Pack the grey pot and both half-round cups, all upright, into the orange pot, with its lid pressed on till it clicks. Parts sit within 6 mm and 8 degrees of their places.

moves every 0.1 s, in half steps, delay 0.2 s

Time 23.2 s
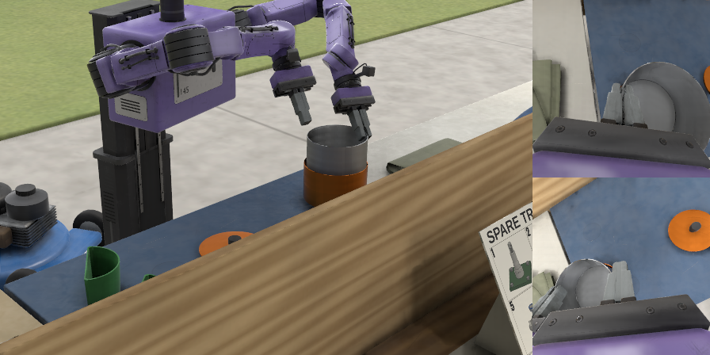C524 R526669701529579446409506460000e461614663 L562687720525571434409495460007e546624836

R524616514 L496534502
R511610509
R503590505 L497506500499500502500
R499568502
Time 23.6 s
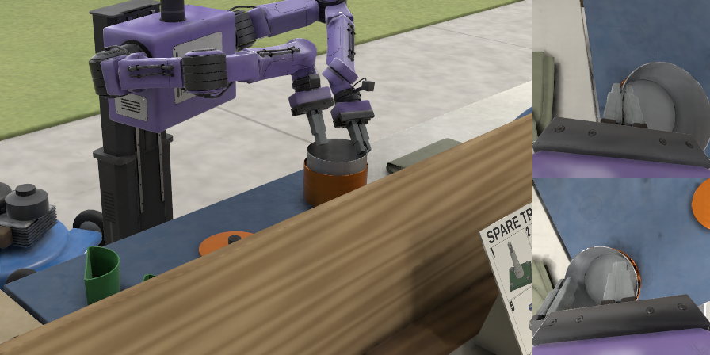C524 R535686705525586455408506460000e468627666 L562695720525571434408495460007e547627834

R493540499
R488520496 L502498501
R482508493 L505498504
R481502492 L511496506
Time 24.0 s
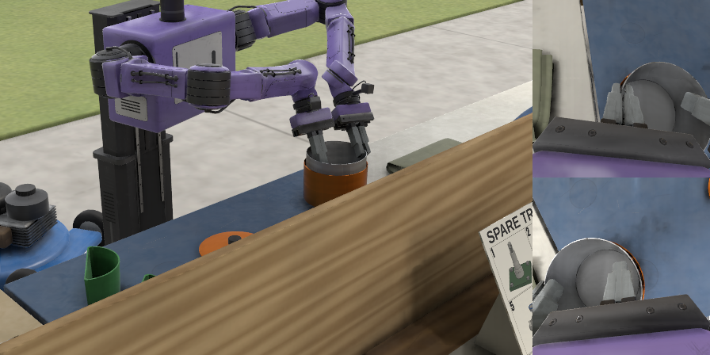C524 R535698706525586456409507460000e469635666 L562696720525571434409495460007e547628834

R484500495 L513496506
L519498508500498500514
L521500509501498498506
L514500508
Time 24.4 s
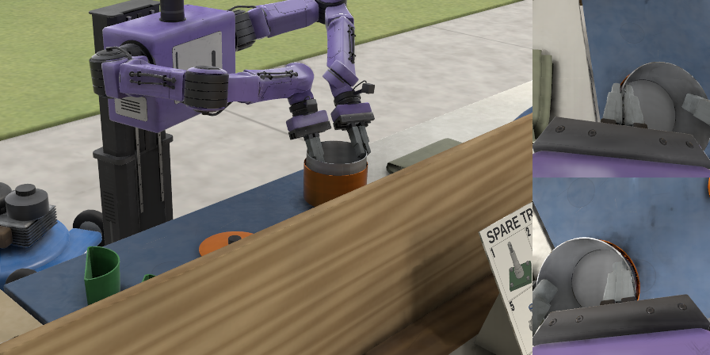C524 R534699705527586457409508459000e468635664 L562696720524571434408494461007e547628835

L515498507
R490502497500502503500 L515498507
R490510497 L515506507
R490522497 L513516506
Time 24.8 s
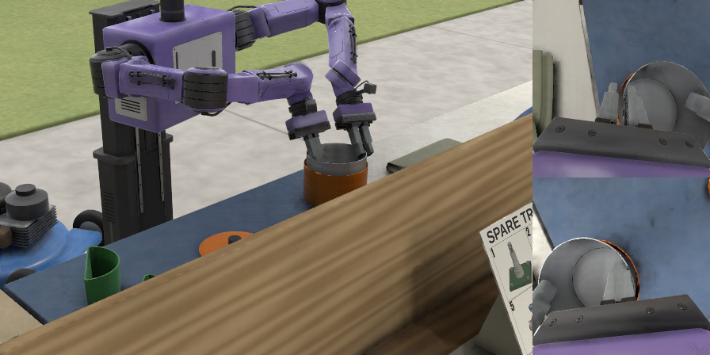C524 R534699705527586457409508459000e468635664 L563697720523571434408494462016e547627835

R488532496 L513528506
R490540497 L513536506
R490542497 L513538506
R490540497 L513536506500494497503
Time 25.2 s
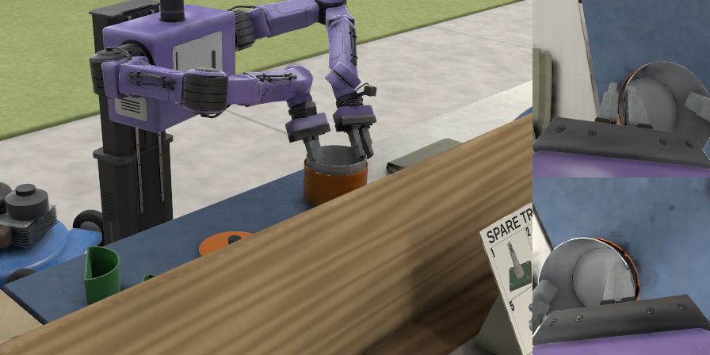C524 R534701705527586457409508459000e468637664 L563699720523571434408494462016e547628834

R490534497 L513528506
R490526497 L513520506
R497516500 L507512503498496499497
R502508501 L502508501
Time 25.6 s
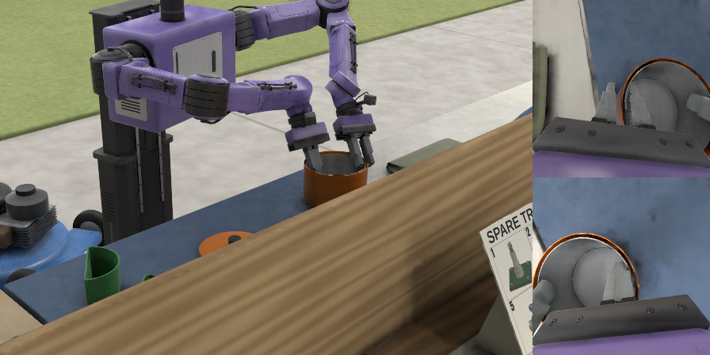C524 R533707705527586457409508459000e468640664 L564705720523571434408495462021e548631833

R507506503 L502506501
R513504506 L500504500501496498500
R513502506
hold
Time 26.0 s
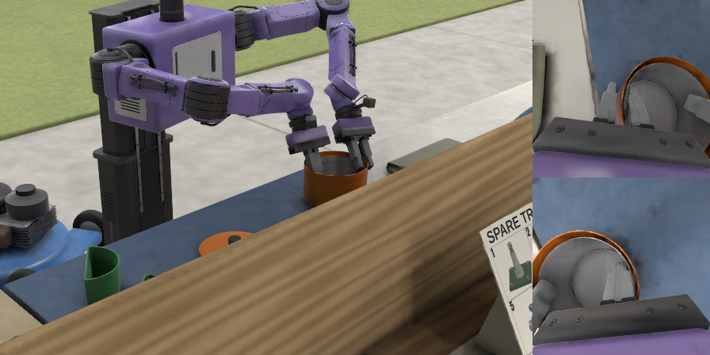C524 R534709705526586457409507460000e469641665 L563706720524570433408495461018e549632833

hold
L497500500500500500500
hold
hold
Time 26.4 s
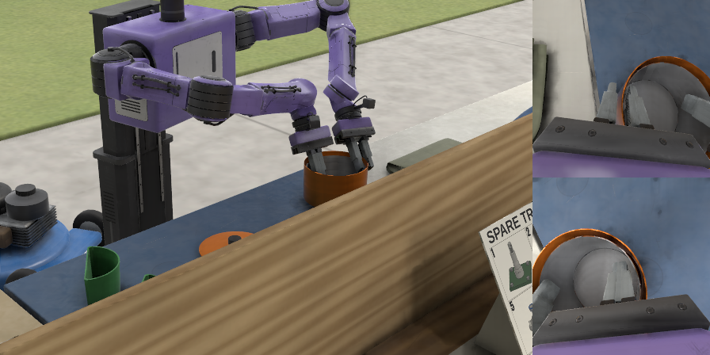C524 R535709706526586457409507460000e470641667 L564706720525571434409495460018e549632833

R503498500 L500498500500500500512
R504494501 L500494500
R504484501 L500484500
R502466501 L499472502
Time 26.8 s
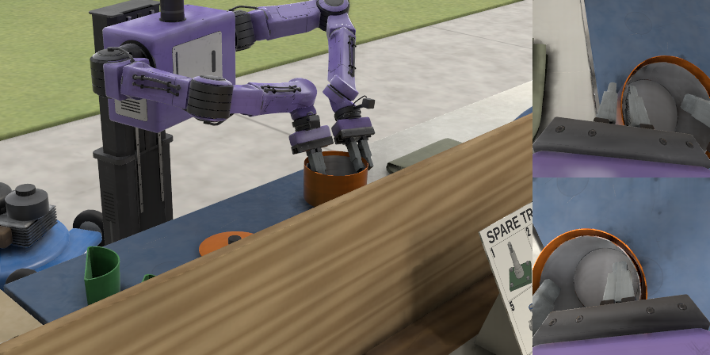C524 R535709706526586457409507460000e470641667 L563706720525571434409495460019e549633833

R500436500 L499448502
R492412494 L500426503500496500500
R464418468503502503500 L509420515498484499500
R429438441505504504500 L517428529498470496500
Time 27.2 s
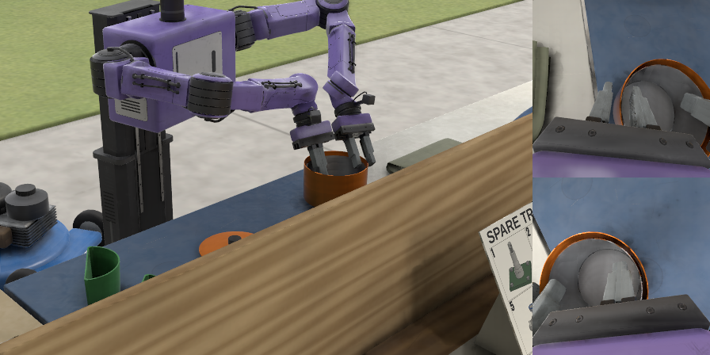C524 R536705706526586457409507460000e470639667 L563703720525571434409495460030e548631834

R403464417506506505500 L528444548495458493500
R389478406506508505515 L535458559496454492522
R384488402506508505500 L540468568496452492500
R382494401506508505500 L541478574498452490500
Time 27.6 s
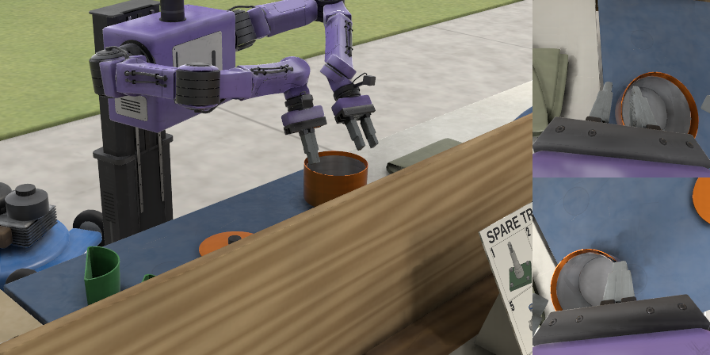C524 R528694699524587458408507461000e462632658 L565691724534570437414496449030e546627838

R381498399506508505500 L541484574498454490500
R381500399505508507500 L536488567498458490500
R381500399505508507500 L528492551498466493500
R381502399507508508500 L520496536499474494500
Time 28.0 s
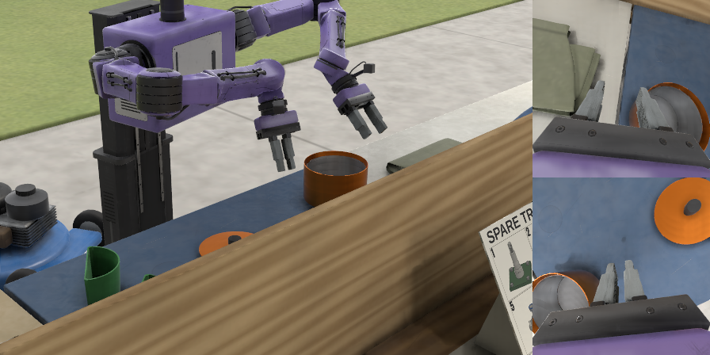C524 R510692684521589460407506465015e443631644 L571687735552567446429498429052e543628845

R381504399508508506500 L512498523
R381504399508508506500
R380504401506508505500
R381506402506508505500
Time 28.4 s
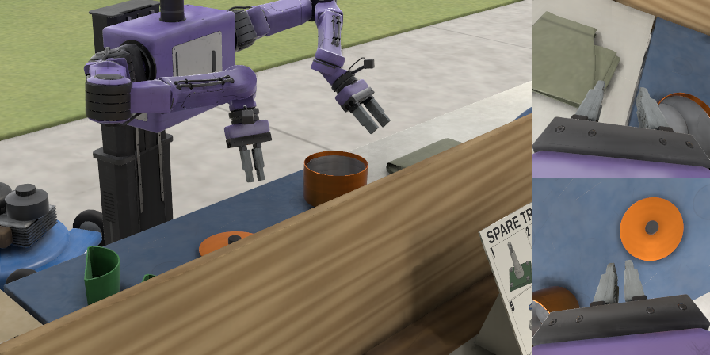C524 R492692668517591463405505469015e417632637 L575686742562564455441500419052e541629848

R381506402506508505500 L500500500
R382508401506508505500
R381508399506508505500
R381510399506508505500
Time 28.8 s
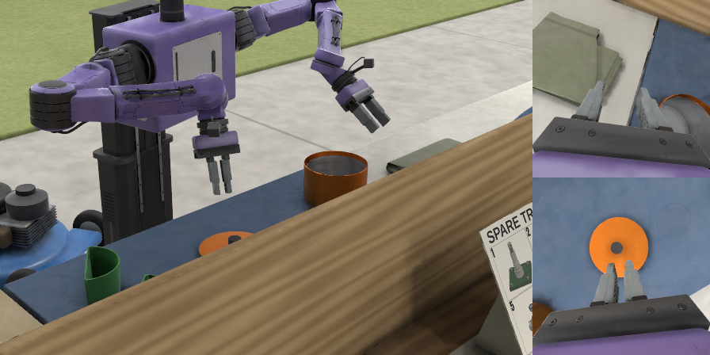C524 R474693652514593466404504473015e389636639 L575686742563564456442500419052e541629848

R381510399506508505500e385536582
R381510399506508505500
R381512399506508505500
R381512399506508505500
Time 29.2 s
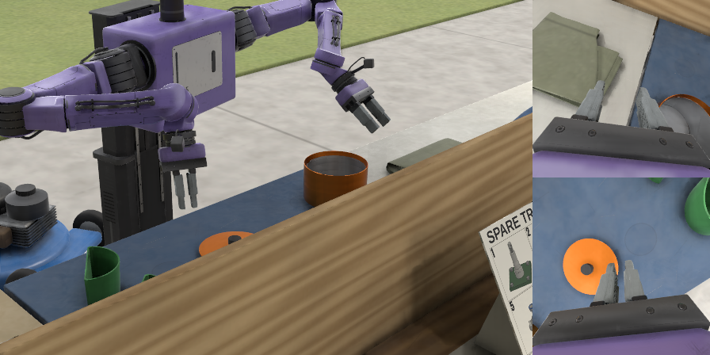C524 R457694637511594469403503476015e367644650 L575686742563564456442500419052e541629848

R381514399506508505500
R382516401506508505500
R387518404506508505500
R397520415506508505500
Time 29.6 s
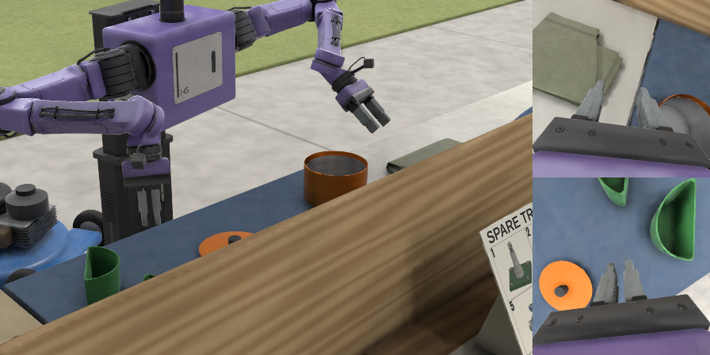C524 R438695621507596472402502481015e355647662 L575686742563564456442500419052e541629848

R419522432
R444522452503504503500
R467516474
hold
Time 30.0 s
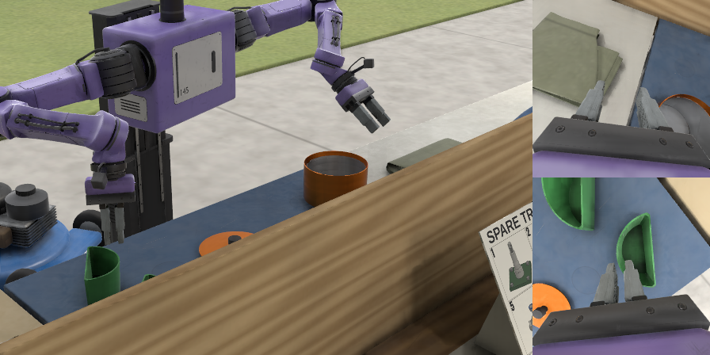C524 R422698607504597476401501484015e351648668 L575686742563564456442500419052e541629848

hold
hold
hold
R498510499
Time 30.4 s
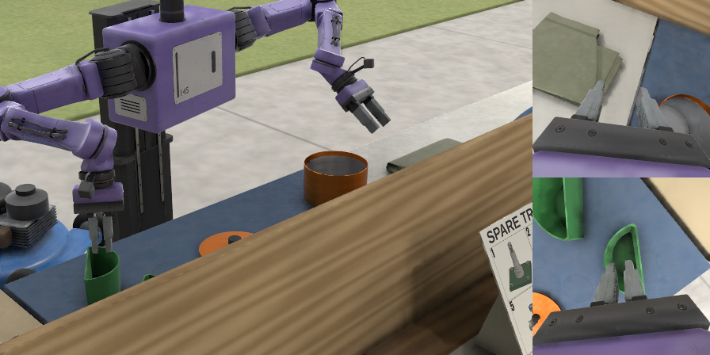C524 R418700604504597476401500485015e350649669 L575686742563564456442500419052e541629848

R500520497
R498536496
R499546494
R500554497
R500556497
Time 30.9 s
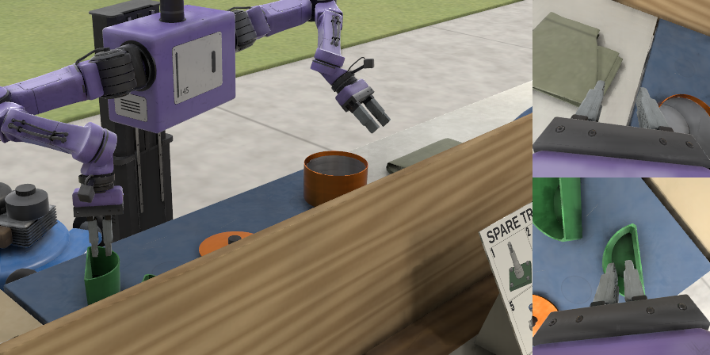C524 R418703603503597476401500485015e350649668 L575686742563564456442500419052e541629848

R500550497
R501540498498500499513
R501526498
R500514497498500499521
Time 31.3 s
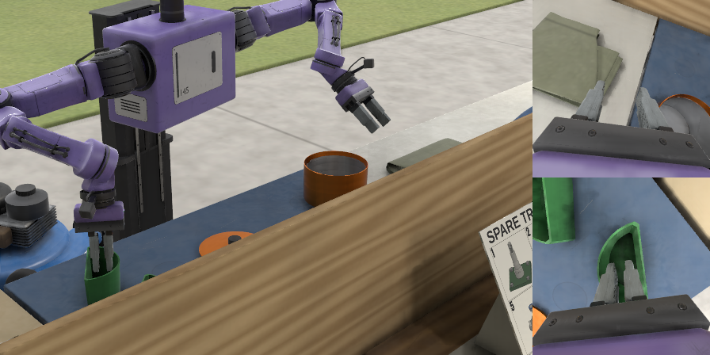C524 R418710603503597476401500485015e351650668 L575686742563564456442500419052e541629848

hold
R500504497
hold
R500504497500500500500
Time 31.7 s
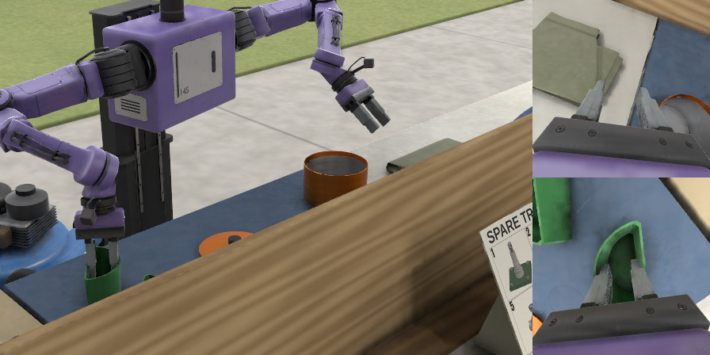C524 R418714603504597476401500485032e351651668 L575686742563564456442500418052e541629848

hold
R500504497
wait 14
R498492499
R503478503500502500500
R522456518500508500500
R545440536500514500500
R573438559500518500500
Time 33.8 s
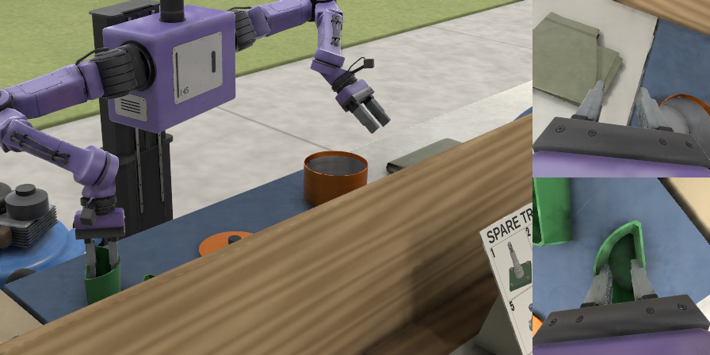C524 R418713602504597476401500486032e351651668 L575686742563564456442500418052e541629848

R592442574500520500500
R604452581500522500500
R609458588500524500500
R611464589500524500500
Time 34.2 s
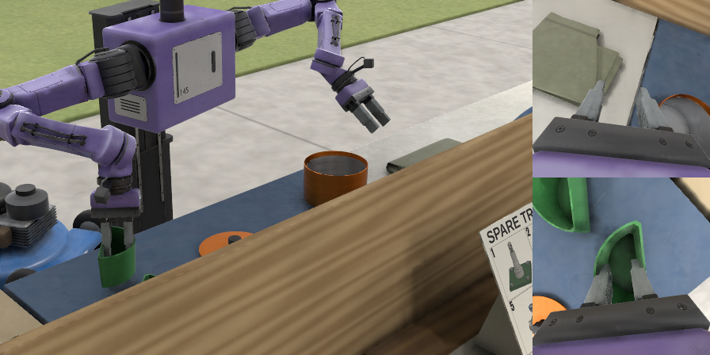C524 R427704610502597475400500494032e353649664 L575686742563564456442500418052e541629848

R611466592502524501500
R613470593502524501500
R613472593500522500500
R613476593500522500500
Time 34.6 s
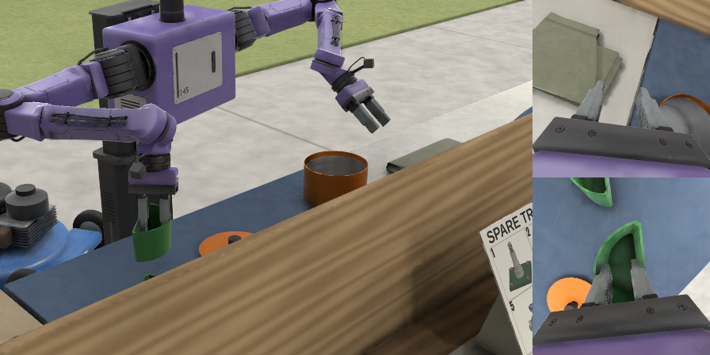C524 R444698623498597475400500507032e363646654 L575686742563564456442500418052e541629848

R614476591500522500500
R614476591500524500500e643454446
R614478591500524500500
R614480594501524498500
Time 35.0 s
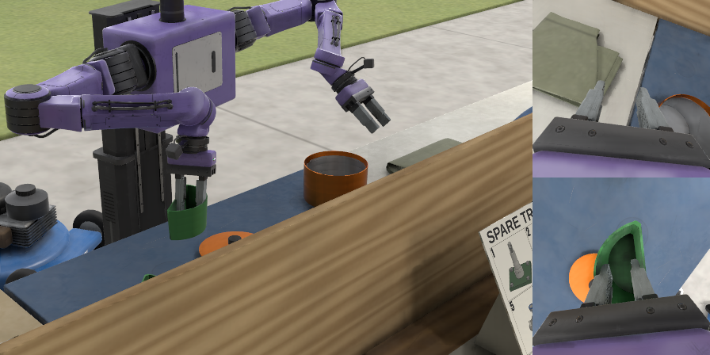C524 R462694637495597476402500519032e381638642 L575686742563564456442500418052e541629848

R616482595501524498500
R616482595501522498500
R616484595501522498500
R616484595501522498500
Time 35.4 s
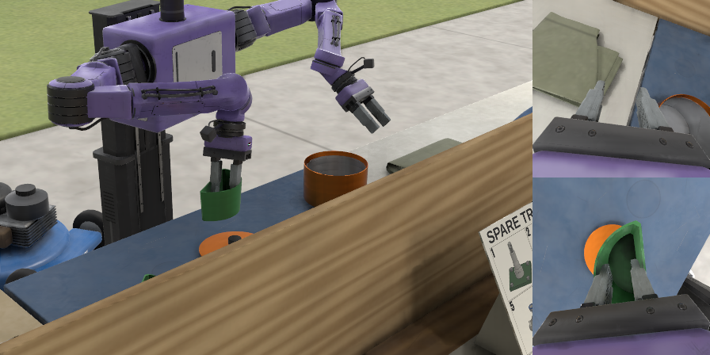C524 R480691651492597476405500532032e405632636 L575686742563564456442500418052e541629848

R617486594501524498500
R617486594501524498500
R617488594501524498500
R617488594501524498500
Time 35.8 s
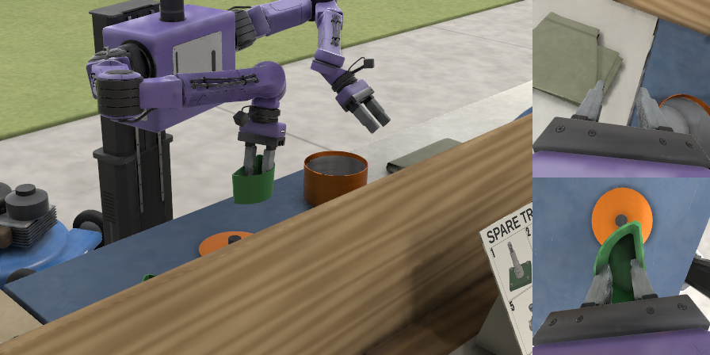C524 R497688666488597477410500544032e430629639 L576686742563564456442500418052e541629848

R619488595501522498500
R617490594501522498500
R617492594501522498500
R617494594501524498500
